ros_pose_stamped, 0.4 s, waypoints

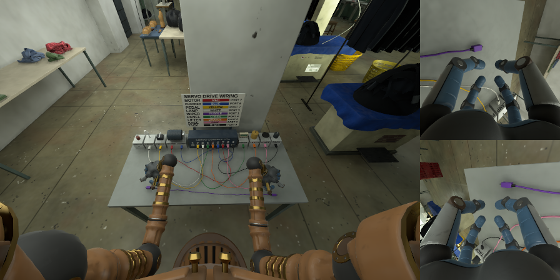R 492 -417 94, -3 -65 -76, 73 51 -46, 39, tips 0 -29 179, 29 0 179, 0 29 179, -29 0 179. L 531 401 89, 3 64 -76, -68 58 46, 40, tips 0 29 179, 29 0 179, -1 -30 179, -30 0 179. Base. Head 0 50. Camera 112 0 973, 64 0 -77, 0 -100 0
right_pose: {position: {x: 0.4920, y: -0.4175, z: 0.0938}, orientation: {x: 0.377, y: 0.860, z: -0.321, w: 0.126}}
right_gripper: {position: 0.0388}
right_thumb: {thumb_x: 0.0000, thumb_y: -0.0294, thumb_z: 0.1792}
right_index: {index_x: 0.0289, index_y: 0.0004, index_z: 0.1789}
right_middle: {middle_x: 0.0001, middle_y: 0.0290, middle_z: 0.1789}
right_ring: {ring_x: -0.0292, ring_y: -0.0003, ring_z: 0.1787}
left_pose: {position: {x: 0.5309, y: 0.4010, z: 0.0888}, orientation: {x: -0.337, y: 0.877, z: 0.313, w: 0.140}}
left_gripper: {position: 0.0399}
left_thumb: {thumb_x: 0.0000, thumb_y: 0.0295, thumb_z: 0.1790}
left_index: {index_x: 0.0289, index_y: 0.0002, index_z: 0.1790}
left_middle: {middle_x: -0.0005, middle_y: -0.0301, middle_z: 0.1790}
left_ring: {ring_x: -0.0295, ring_y: -0.0003, ring_z: 0.1788}
base: {forward: 0.0000, left: 0.0000, turn_left: 0.000}
head: {pan: -0.001, tilt: 0.872}

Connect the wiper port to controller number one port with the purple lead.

right_pose: {position: {x: 0.4911, y: -0.4074, z: 0.0873}, orientation: {x: 0.381, y: 0.859, z: -0.318, w: 0.122}}
right_gripper: {position: 0.0382}
right_thumb: {thumb_x: 0.0000, thumb_y: -0.0290, thumb_z: 0.1785}
right_index: {index_x: 0.0292, index_y: 0.0003, index_z: 0.1791}
right_middle: {middle_x: 0.0001, middle_y: 0.0290, middle_z: 0.1792}
right_ring: {ring_x: -0.0293, ring_y: -0.0003, ring_z: 0.1788}
left_pose: {position: {x: 0.5309, y: 0.4012, z: 0.0870}, orientation: {x: -0.337, y: 0.877, z: 0.313, w: 0.140}}
left_thumb: {thumb_x: 0.0000, thumb_y: 0.0296, thumb_z: 0.1790}
left_index: {index_x: 0.0291, index_y: 0.0002, index_z: 0.1791}
left_middle: {middle_x: -0.0003, middle_y: -0.0304, middle_z: 0.1796}
left_ring: {ring_x: -0.0295, ring_y: -0.0002, ring_z: 0.1788}
head: {pan: -0.001, tilt: 0.869}
